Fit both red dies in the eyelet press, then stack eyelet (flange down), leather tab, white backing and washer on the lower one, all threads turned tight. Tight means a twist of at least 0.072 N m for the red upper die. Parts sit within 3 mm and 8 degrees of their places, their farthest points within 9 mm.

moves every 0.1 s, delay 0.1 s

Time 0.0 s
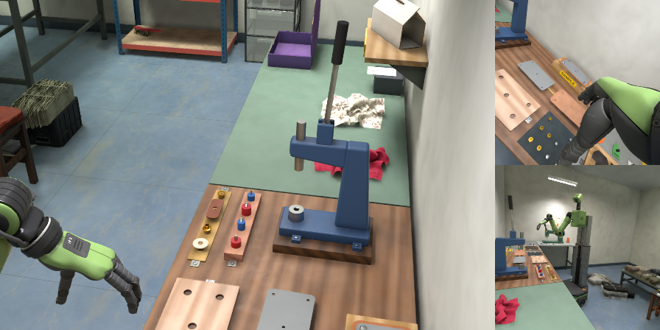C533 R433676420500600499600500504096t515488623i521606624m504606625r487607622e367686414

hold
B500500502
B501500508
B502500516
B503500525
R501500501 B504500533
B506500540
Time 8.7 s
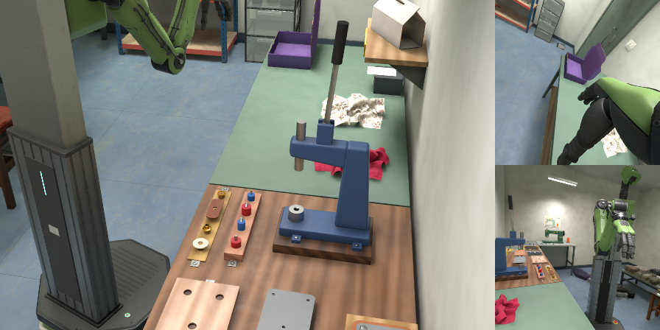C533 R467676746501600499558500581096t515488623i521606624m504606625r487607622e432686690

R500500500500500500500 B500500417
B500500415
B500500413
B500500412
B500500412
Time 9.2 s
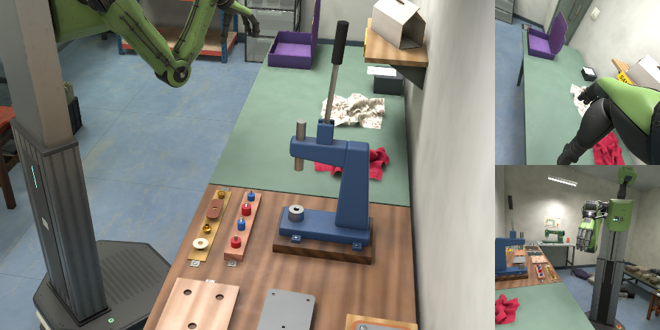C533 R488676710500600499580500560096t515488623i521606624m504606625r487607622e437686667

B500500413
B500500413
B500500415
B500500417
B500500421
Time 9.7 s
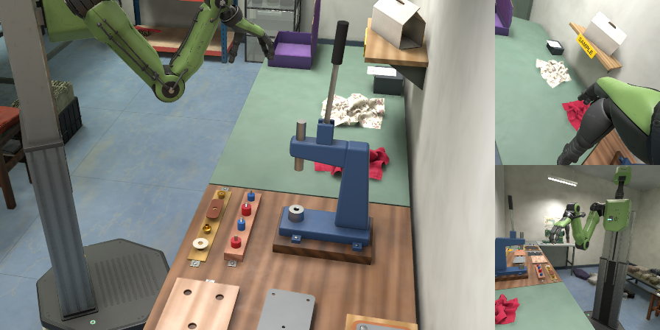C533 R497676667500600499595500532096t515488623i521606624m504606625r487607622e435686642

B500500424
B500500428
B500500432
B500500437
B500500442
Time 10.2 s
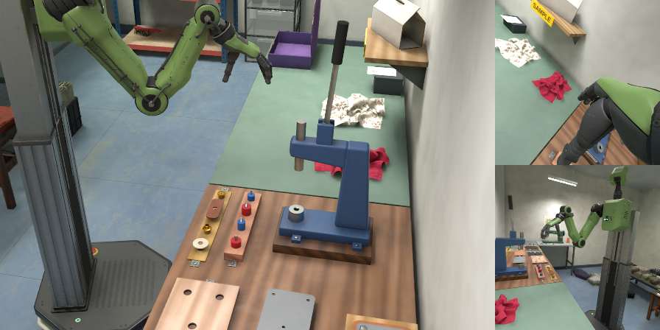C533 R493676629500600499600500505096t515488623i521606624m504606625r487607622e426686622

B500500448
R500500501 B500500454
B500500460
B500500467
B500500474
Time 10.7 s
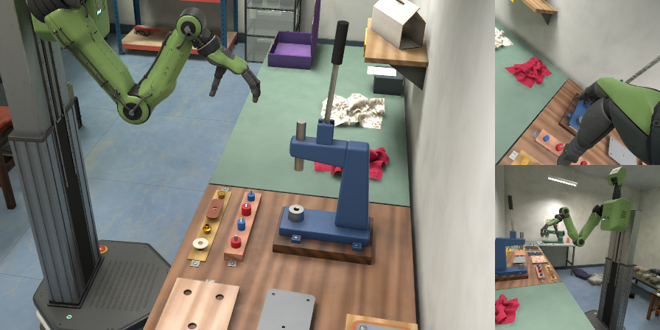C533 R485676605500600499599500487096t515488623i521606624m504606625r487607622e418686610

B500500481
B500500488
R501500501
hold
hold
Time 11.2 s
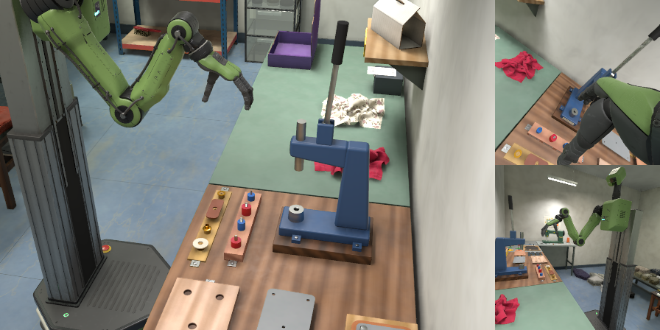C533 R481676598500600499598500481096t515488623i521606624m504606625r487607622e415686607

hold
hold
hold
Ri499500500m500493500r500499500
Ri497500500m500467494r500480501
Ri495500500m501444473r501448487
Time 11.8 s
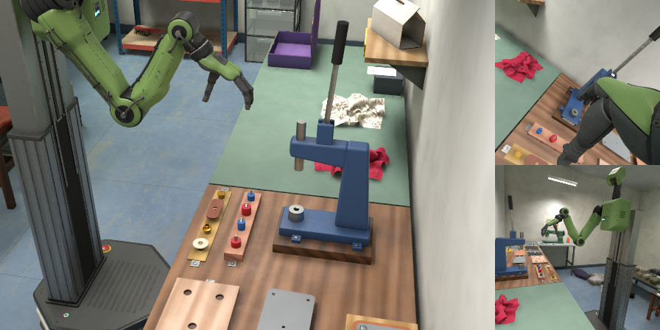C533 R481676598500600499598500481096t515488623i521606624m504602625r487606622e415686607

Ri495500500m502449457r502437457
Rm501472460r502458447
Rm501492478r502486460
Rm501498492r501498486
Rm500499495r500500495
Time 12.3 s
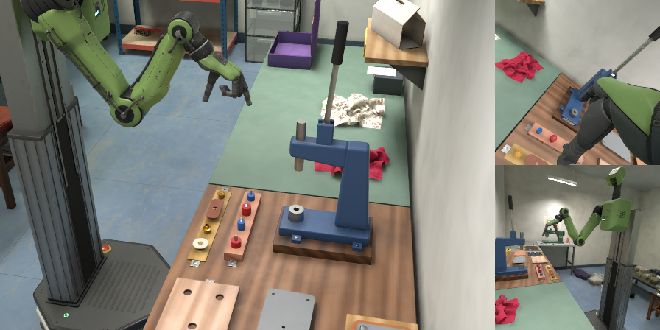C533 R481676598500600499598500481072t515488623i515605624m506544579r490540569e415686607

Rm500500496
hold
Rr500500499
hold
R500501500500501499500t500508502i500486502
R500504499501503498500t500512502i500483502
R500507497502505497500t500511501i500485501
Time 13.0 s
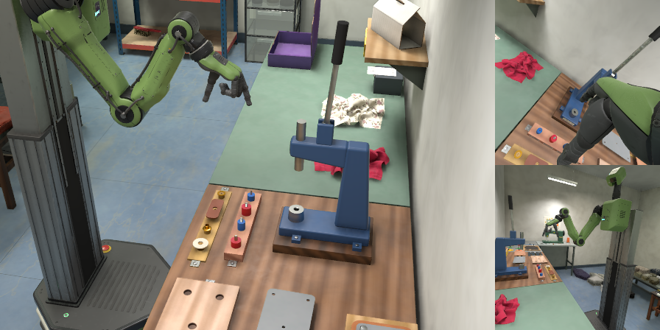C533 R481676598500600500598500480069t515489623i515602625m506544575r490540566e414686607

R501510496503508496500t500511500i500489500
R501514494505510494500t500509500i500489500
R500517493506513493500t500510500i500489500
R499519492507514492500t500510500i500496500
R500520491507514491500t500509500i500495500
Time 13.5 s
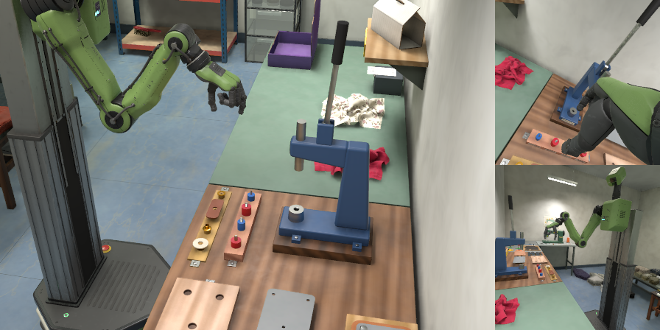C533 R482683596509599506594493465040t515507625i515579626m506544575r490540566e406691606

R500521490507513491500t500509500
R499521490508513491500t500502499i500493499
R499521490509513491500t501517497i502479495m500500497r500501498
R499521489509513491500t500501500i500498500m501500500r501500500
R499521488509513491500t501514498i501490498m500500499r500500499
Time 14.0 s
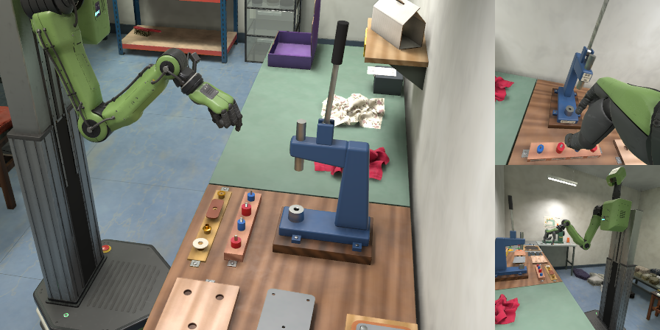C533 R482693591527595516580486442022t515519624i516568624m506544574r490540566e391696603

R498521488510512491500t499495501i498511502m500500502r500500501
R498521488510512491500i499508501
R498521487510511491500m500500501
R498521486511511491500
R498521486512511491500
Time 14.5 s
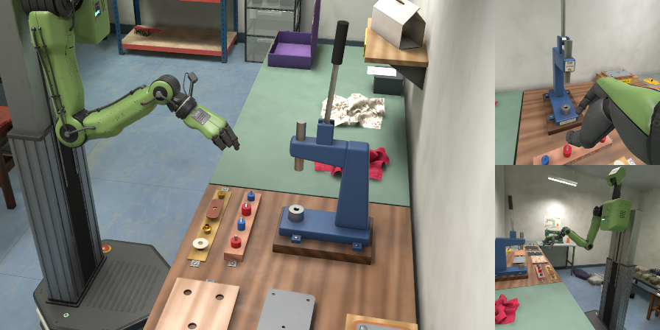C533 R482704585546585524563487424022t515521624i515573625m506544574r490541566e377698599

R498521486512510491500
R497521486511509491500
R497518487510508492500
R498515489509507493500
R499511491507505495500
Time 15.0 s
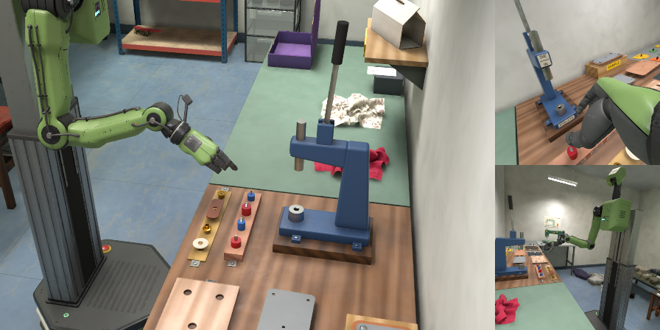C533 R482714579564571530547495412024t515520624i515574625m506544574r490541566e367698594

R499508493505504497500
R500504496503502498500
hold
hold
R500500500500500500500
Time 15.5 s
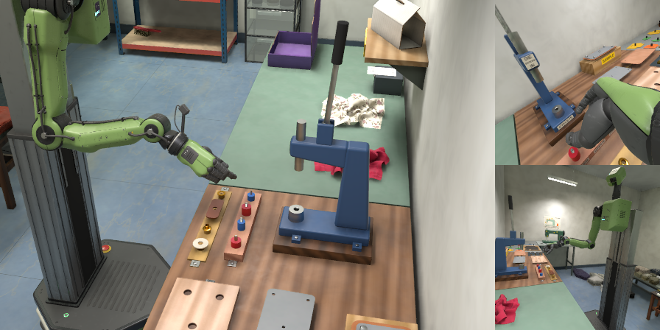C533 R482718576570564532542500409024t515520624i515574625m506544574r490541566e364697592

hold
R500502500
R500507500e500507500
R500515500e500515500
R500521500e500521500
R500526500e500522501
R500526500e500522501
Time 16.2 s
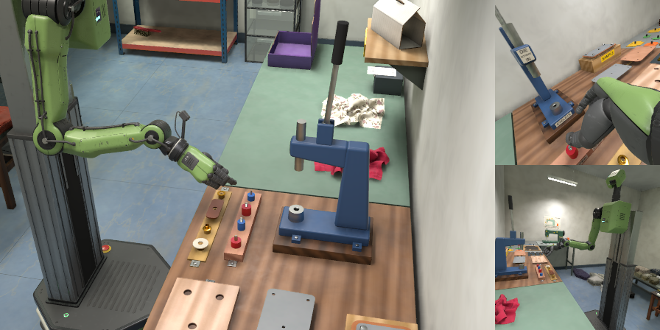C533 R482724576570564532542500409024t515520624i515574625m506544574r490541566e364702593

R500523501e500522501
R500521501e500522500
R500522500e500522500
R500522500e500522500
R500521500e500522500
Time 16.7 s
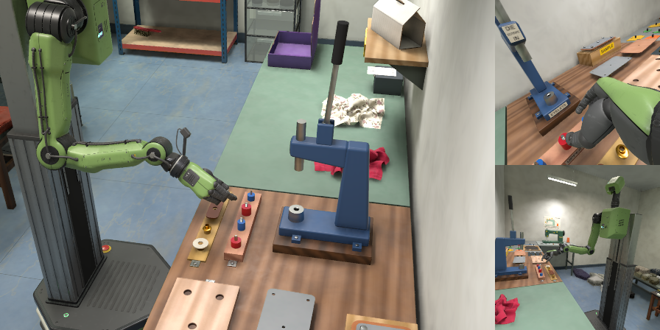C533 R482736576570564532542500409024t515520624i515574625m506544574r490541566e364714593

R500521501e500522500
R500518500e500522499
R500512500e500518499
hold
hold
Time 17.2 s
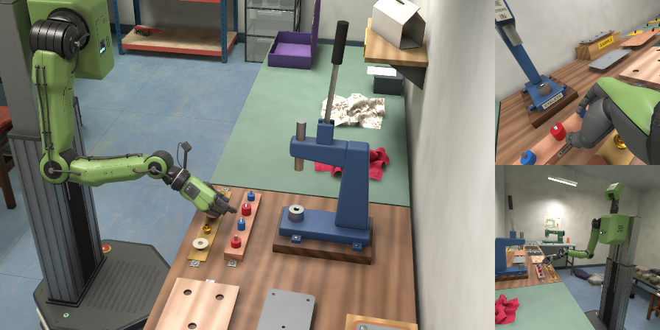C533 R482746576570564532542500409024t515520624i515574625m506544574r490541566e364725592

hold
hold
R504504503
R509508505500499500500
R515511508500498500500
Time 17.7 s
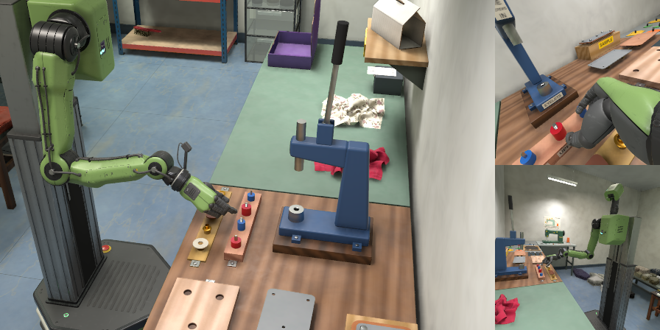C533 R482747576569564532542500409024t515520624i515574625m506544574r490541566e365725593

R518514510500498500500
R518514510500498500500
R516513509500498500500
R512509507
R508506504500499500500
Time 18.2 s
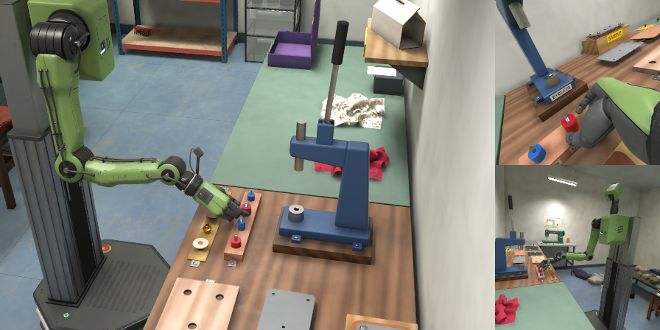C533 R491753581568564535545500411024t515520624i515574625m506544574r490541566e373727599

R504503502
hold
hold
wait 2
Rt500505500i500496500
Rt500506500i500495500
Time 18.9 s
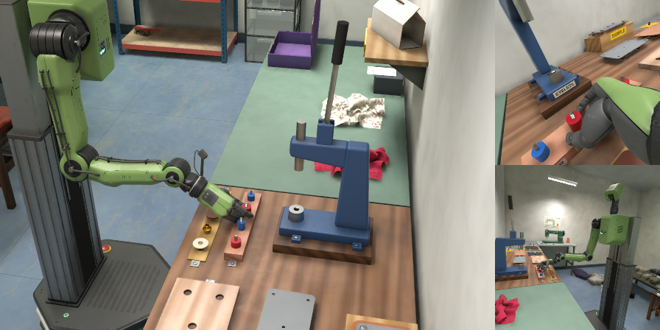C533 R493755582568564535546500411024t515520624i515574625m506544574r490541566e376727601

Rt500506500i500495500
Rt500505500i500495500
Rt500504500i500495500
Rt500504500i500495500
Rt500503499i500497499
R500499500t501509497i501491497m500500498r500500498
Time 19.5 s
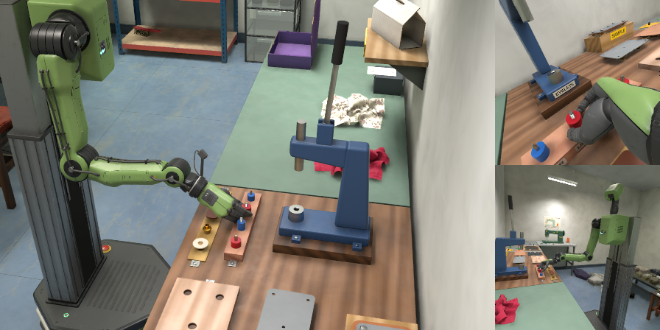C533 R493755582568564535546500411013t515527625i515567626m506543574r490541566e376727601

R500494500t501515495i502485495m500500497r500500497
R500487500t502517495i503483495m500500497
R500479500m500500497r500500497
R501473499500501500500m500500497r500500497
R507470496500502500500m500500497
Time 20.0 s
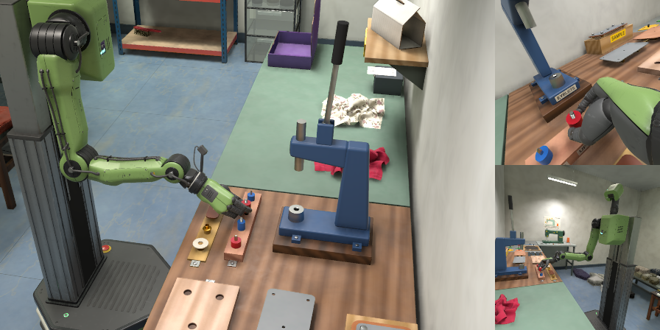C533 R493750582568564535546500411011t515529624i516566625m506544571r490541563e375727600

R513469492500502500500m500500497r500500497
R522468486500503500500
R529469481500504500500m500500497r500501497
R533468478500504500500
R534469479500504500500m500500497r500501498
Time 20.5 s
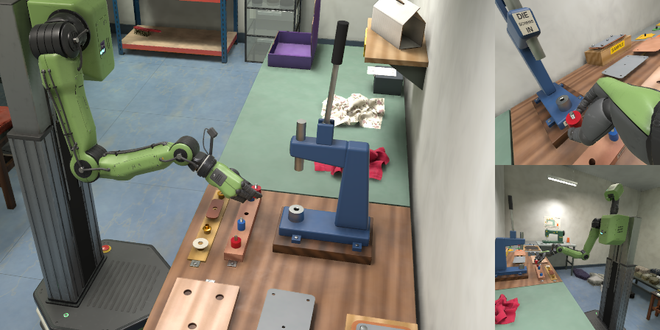C533 R501734576570564532541500409011t515528624i516566625m507544567r490541559e387724595

R535472481500503500500
R536477485
R534483489t503516495m500501499r500501499
R530488493
R522492495
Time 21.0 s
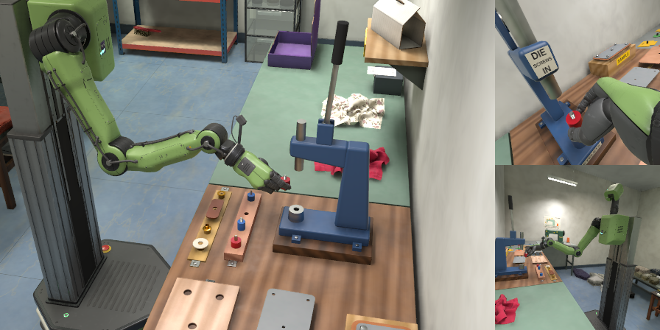C533 R520721568571564529538500407011t515528624i516566625m507544564r490542556e407715592

R514495497
R506498499
R502499500
hold
hold
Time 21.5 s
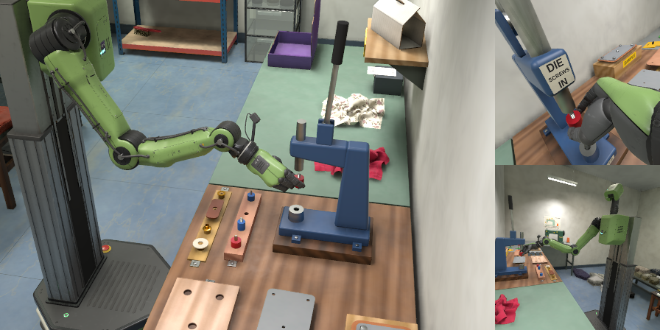C533 R527719566571564529538501407011t515529624i516566625m507545563r490543556e414711592

R499496500
R499493501
R499491501
R500492501
R500493500
R500493500
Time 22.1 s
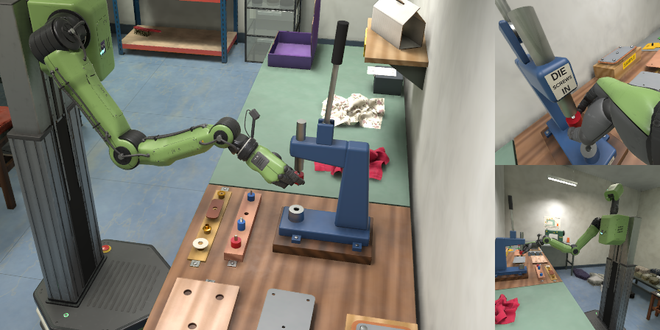C533 R527716566571564529538500407011t515529624i516566625m507545563r490543556e415711591

R500493500
R500494501
R499496501
R500499502
R500499503
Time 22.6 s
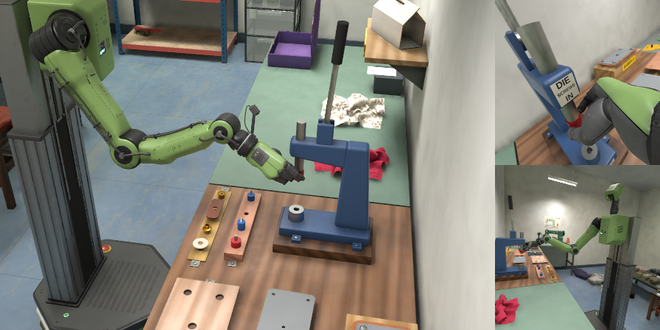C533 R527714566571565529538500407012t515528624i516565625m507545563r490543556e415710591

R499499503
hold
R500499503499499500500t504515496
hold
hold
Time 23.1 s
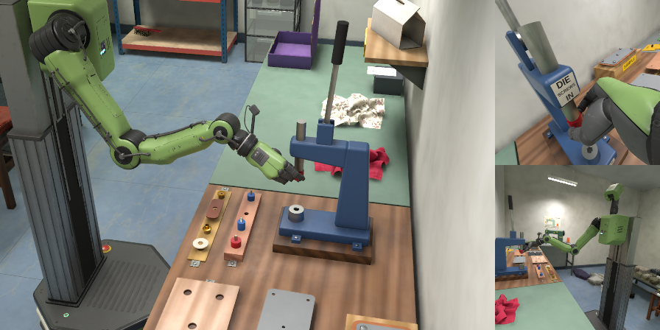C533 R527714567571565529538500408011t515529623i516566625m507545563r490543556e415710591

R499499504t503511497i501487496
R499499505t501504499i500496499
R499499506t500499500i501500500
R499499507t500497500i501500500
R501500506500499500500
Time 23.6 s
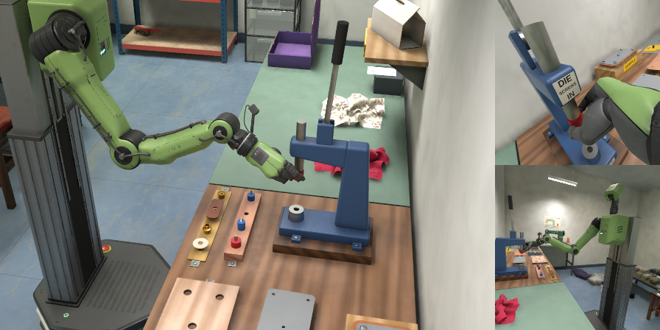C533 R526714567570565529539500408012t515530623i515570626m507545563r490543556e415711592

R503500505
R504500504
R505501502i500494499
R509501499500500500500
R511502495i501495499
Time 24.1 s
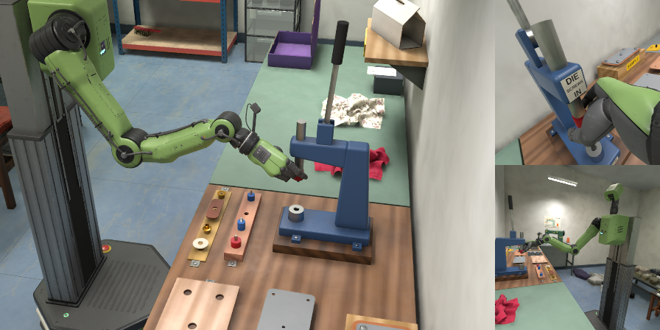C533 R528714569570564530540500408015t515528623i515571626m507545563r490543556e416710593

R507501490500501500500t500499501i500498500m500499502r500499502
R500501486500503500500i500501500m500500502r500499503
R493501485500503500500t500499500m500499505r500499504
R487500487500503500500m500499505r500499504
R482500490500503500500
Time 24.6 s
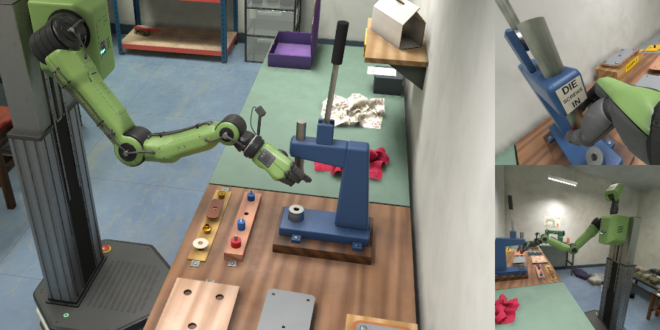C533 R530714565571564528537500407021t517520625i516568625m507544565r490542559e418708591

R480500493500502500500t498511498
R482501499t498514498
R487501506t499513498
R494501513500498500500t500503500m500500501r500500501
R501500517500497500500t500497501m500500502r500499503
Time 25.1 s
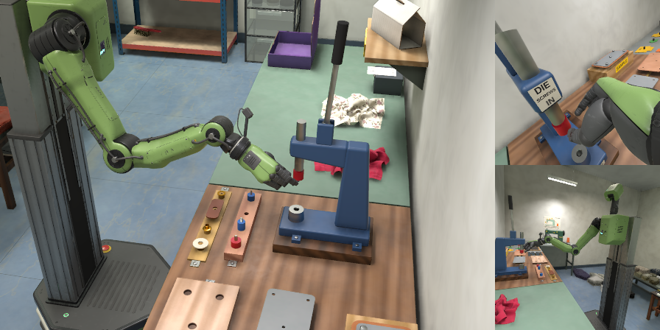C533 R521714563572564526534500406012t515528623i516568625m507543569r490541561e411712589

R508500516500496500500r500499503
R513500513500497500500i499500500m500500502r500500503
R518500509500497500500m500500502
R521501507m500500502r500500501
R519501502i501492499
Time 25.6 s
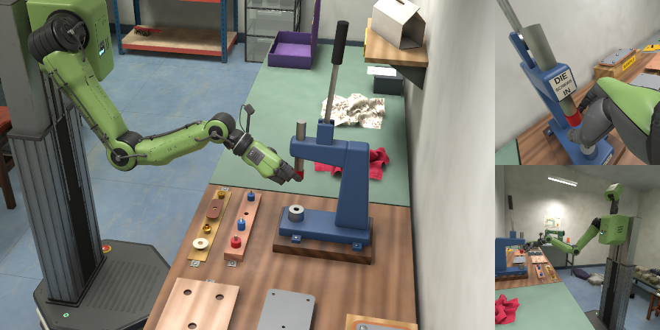C533 R525714568571564530539499408018t514526624i514575626m507543572r490540565e414711592

R513501495i501492499
R508499490500501500500i501498500
R505499487500502500500i500501500
R498500487500503500500m499501503
R489500488500503500500t501501500m499501503
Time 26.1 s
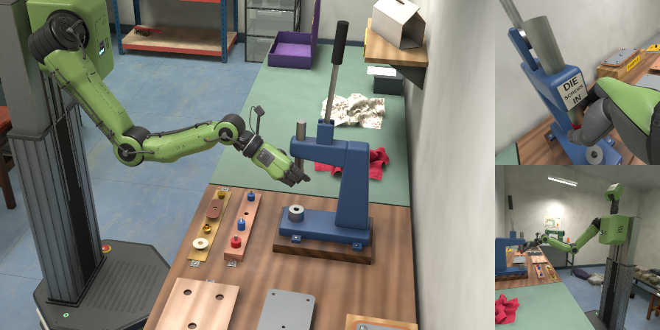C533 R530714566571564529539500408017t514524624i515568625m507543572r490540566e418708591

R481500489500503500500t500504499m500501501
R478500491500503500500t499508499
R481500498t498511498
R487500506500500500500t499511499
R495500512500498500500t500502500
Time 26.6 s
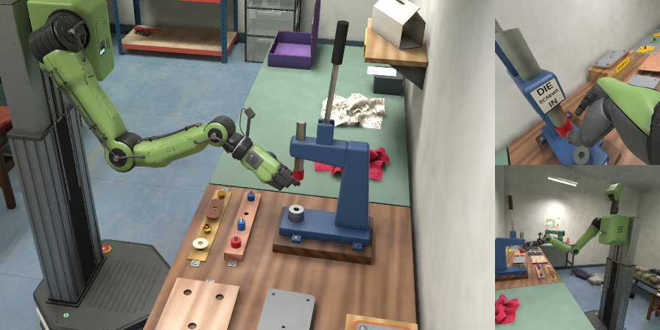C533 R523714562572564526534500406017t515524624i515569625m506544574r490540566e412711588

R501500516500497500500t500498500
R508500516500496500500
R513501513500496500500t500498500
R518500508500497500500
R521501507i501494500
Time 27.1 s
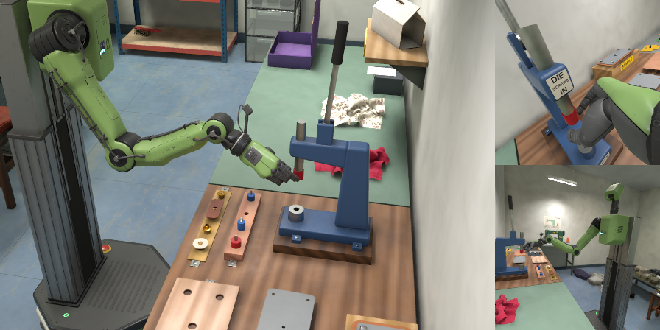C533 R523714568571564529538499408019t515525624i514574625m507544574r490540566e412712592

R519501502i501492500
R514500495i501492500
R509498490500501500500i500497500
R505498487500502500500i500501500
R498499487500503500500m499500503
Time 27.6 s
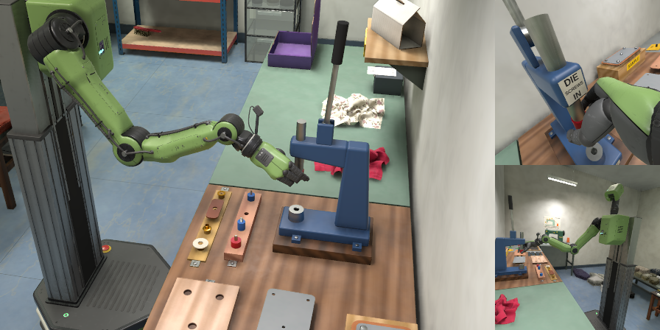C533 R530714567571564530539500408015t515525624i515567626m507544572r490540566e418708592

R489500488500503500500m499500503
R482500490500503500500m500500501
R478499491500503500500t498507500
R481500497t498511499m500500499
R487500504500500500500t499511499m500500499
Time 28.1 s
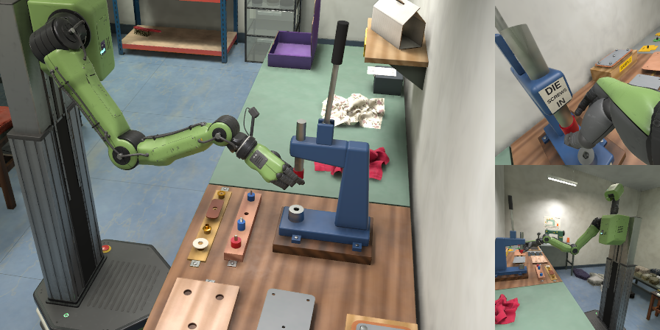C533 R525714563572564527535500406023t516519625i515569626m506544575r490540566e413710589

R493501506t500503500
R498500504t501498500
R500500503
R501500501t500498500
hold
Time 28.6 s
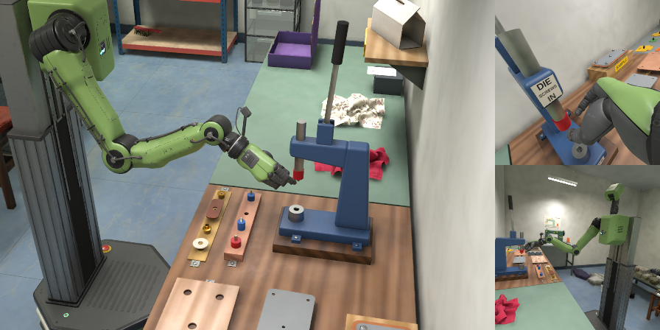C533 R521714564572564527535500406016t515526624i515569626m506544574r490540566e410713589

hold
R501500507499498500500
R503500512499497500500
R507500514500497500500
R513499512500497500500
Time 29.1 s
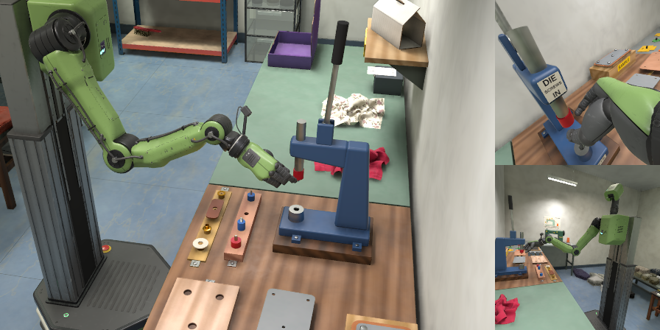C533 R521714566571564528537499407016t515525625i515569626m506544574r490540566e410713590

R517500509500497500500
R521501507i501494499
R519501502i501491499
R513500495i501492499
R509498490500501499500i500498500
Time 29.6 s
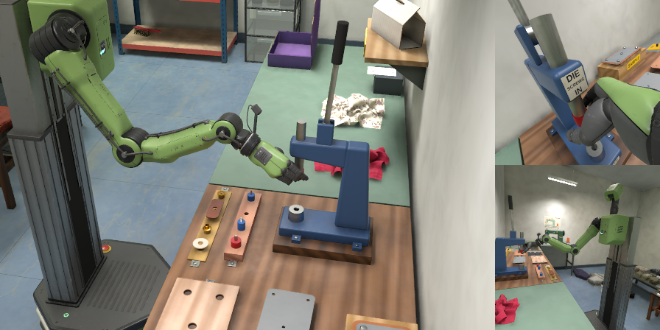C533 R529715569570565530540500408016t515525625i515570625m506543571r490540566e417710593

R506498487500502500500i500501500m500501503
R498499487500503500500m500501504
R488500488500503500500
R481500490500503500500m500500501
R479499492500503501500t498507499m500500499
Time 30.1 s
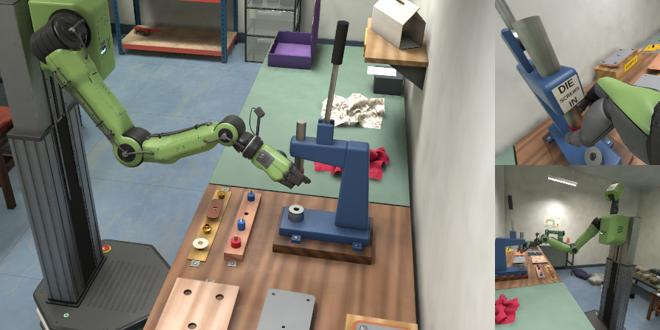C533 R529714565572564528537500407022t516519625i515569625m506544575r490540566e417709590

R482500497t498511498
R487500505500500500500t499510498
R493501511500498500500t500503499
R498500514500497500500t501499500
R504500515500497500500t501497501
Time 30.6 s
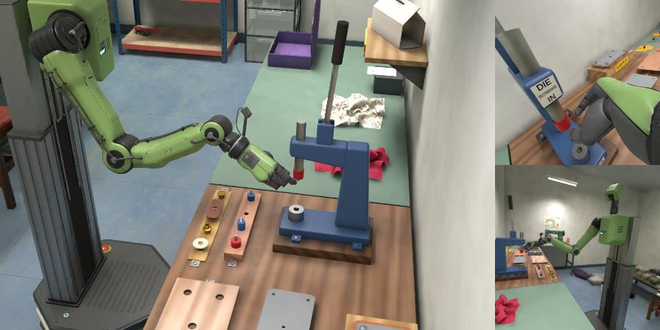C533 R521714564572564527535500406014t514528624i515569625m506544574r490540566e410713589

R509500513500497500500
R513500510500497500500
R516500509500497500500
R518501508i501493500
R517501504i501490499
